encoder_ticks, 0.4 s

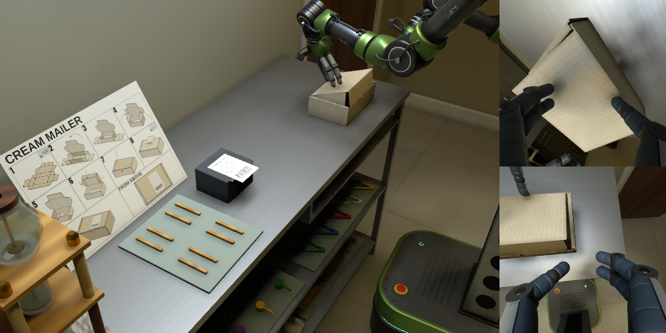R joints -16 -24 133 27 -77 101, 395 -115 147, 43 -10 -90, -7 -99 8, 36, tips 0 -27 146, 12 26 147, -12 26 147. L joints -16 26 73 26 -89 158, 543 21 108, -47 1 -88, 60 -72 -33, 79, tips 0 49 145, 12 -47 146, -12 -47 146. Torso joints 740. Base. Camera -14 1488 891, 41 -69 -59, -86 -51 0
1871,1780,3567,2354,1177,3193,36,0,-27,146,12,26,147,-12,26,147,1865,2348,2875,2338,1033,3849,79,0,49,145,12,-47,146,-12,-47,146,740,0,0,2048

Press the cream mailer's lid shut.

1869,1779,3568,2354,1177,3193,36,0,-27,146,12,27,147,-12,27,146,1857,2336,2888,2329,1058,3823,80,0,49,145,12,-47,146,-12,-48,146,740,0,0,2048
